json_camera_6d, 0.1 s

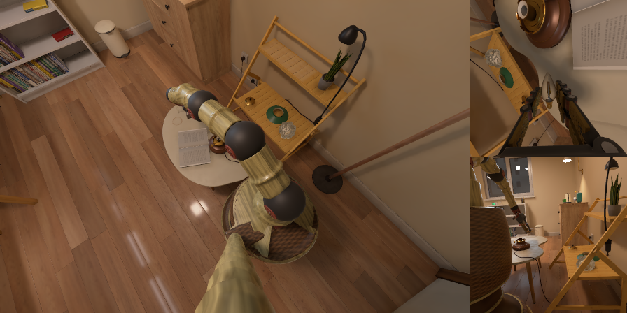R -194 -283 1142, 50 18 84, -85 25 46, 33. Base. Camera 1181, 0 -37 -93
{"arm": {"position": [-0.194, -0.283, 1.142], "rotation": [0.127, 0.951, -0.281, -0.854, 0.249, 0.457], "gripper": 0.033}, "base": [0.000, 0.000, 0.000]}

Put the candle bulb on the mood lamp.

{"arm": {"position": [-0.182, -0.264, 1.120], "rotation": [0.365, 0.809, -0.462, -0.689, 0.568, 0.451], "gripper": 0.027}, "base": [0.000, 0.000, 0.000]}
